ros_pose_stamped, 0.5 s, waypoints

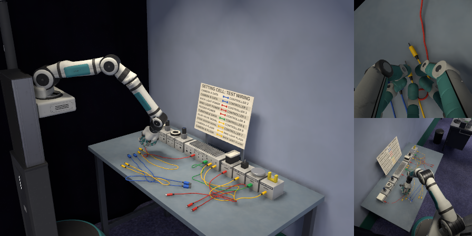R 537 -217 898, -2 62 -79, 2 -79 -62, 20, tips 0 -18 146, 18 -5 146, 11 15 147, -10 15 147, -17 -6 146. Base. Camera -486 -1811 1748, 59 73 -34, 78 -63 0
pose: {position: {x: 0.5371, y: -0.2173, z: 0.8979}, orientation: {x: -0.945, y: -0.014, z: 0.005, w: 0.326}}
gripper: {position: 0.0204}
thumb: {thumb_x: 0.0000, thumb_y: -0.0183, thumb_z: 0.1464}
index: {index_x: 0.0177, index_y: -0.0053, index_z: 0.1464}
middle: {middle_x: 0.0106, middle_y: 0.0149, middle_z: 0.1467}
ring: {ring_x: -0.0104, ring_y: 0.0148, ring_z: 0.1465}
little: {little_x: -0.0171, little_y: -0.0059, little_z: 0.1462}
base: {forward: 0.0000, left: 0.0000, turn_left: 0.000}

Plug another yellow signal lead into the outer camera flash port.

pose: {position: {x: 0.5361, y: -0.2138, z: 0.8920}, orientation: {x: -0.945, y: -0.021, z: 0.006, w: 0.326}}
gripper: {position: 0.0209}
thumb: {thumb_x: 0.0000, thumb_y: -0.0184, thumb_z: 0.1465}
index: {index_x: 0.0181, index_y: -0.0053, index_z: 0.1465}
middle: {middle_x: 0.0104, middle_y: 0.0154, middle_z: 0.1469}
ring: {ring_x: -0.0104, ring_y: 0.0147, ring_z: 0.1465}
little: {little_x: -0.0174, little_y: -0.0061, little_z: 0.1464}
base: {forward: -0.0001, left: 0.0006, turn_left: 0.000}
